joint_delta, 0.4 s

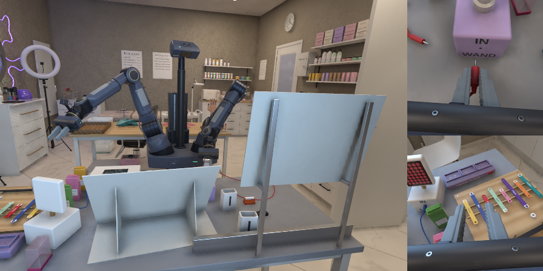R joints 9 5 -51 100 74 25 84, 407 -637 272, 76 -40 -52, -47 -88 0, 27. L joints -4 35 20 134 43 -36 123, 440 60 77, 65 -22 -73, -33 -94 -1, 11. Torso joints 480. Base. Camera 1492 -287 545, -93 28 -25, 28 96 4

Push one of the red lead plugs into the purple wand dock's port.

R499498500500497500502500 L554624550533338286614489
